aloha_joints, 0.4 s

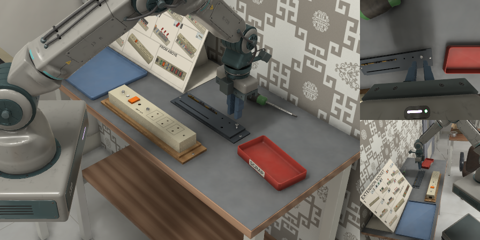R joints -5 48 30 94 -31 46 11, 558 234 65, -1 -1 -100, 61 -79 0, 16. Torso joints 581. Base. Camera 435 -976 951, -1 80 -60, 100 1 -1
[-0.086, 0.842, 0.515, 1.646, -0.537, 0.809, 0.187, 0.15, 0.581, 0.000, 0.000, 0.000]

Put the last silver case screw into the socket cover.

[-0.086, 0.891, 0.510, 1.625, -0.567, 0.780, 0.127, 0.15, 0.581, 0.000, 0.000, 0.000]
